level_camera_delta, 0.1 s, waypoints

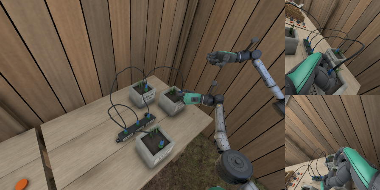R 409 354 639, -79 34 -51, -54 -1 84, 24, tips 16 19 106, 16 74 108, 6 44 75, -10 40 66, -21 39 59. L 269 541 601, -34 36 87, 93 1 36, 6, tips 18 -32 106, 18 -63 108, 6 -43 73, -10 -40 66, -21 -39 58. Base. Camera 722, 4 70 71, 100 -5 0

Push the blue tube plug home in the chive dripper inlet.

R499501500500500500501t500499500i500499499m501500499r500501499l500500500 L500499502499500499494t500496501i501507500m500500501r500500500l500500501 B500500500
